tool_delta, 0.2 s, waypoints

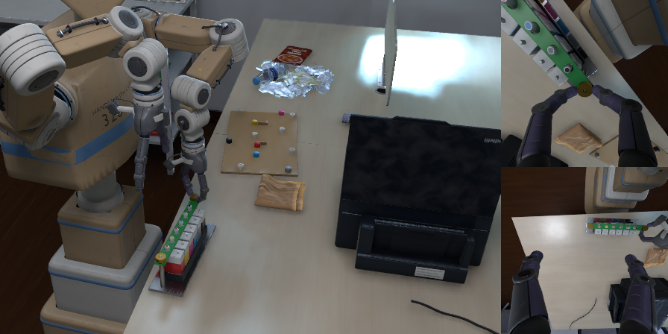R -189 709 1091, 0 100 0, 25 0 97, 126, tips 0 -74 146, 0 74 147. L -130 979 1363, 0 100 0, -64 0 76, 21, tips 0 20 146, 0 -18 146. Base. Camera 1094, 1 55 84, 100 -2 0

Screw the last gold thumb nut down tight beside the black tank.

R500500500t500500500i500500500 L501500500500500554484t500487495i500517493 B500500500
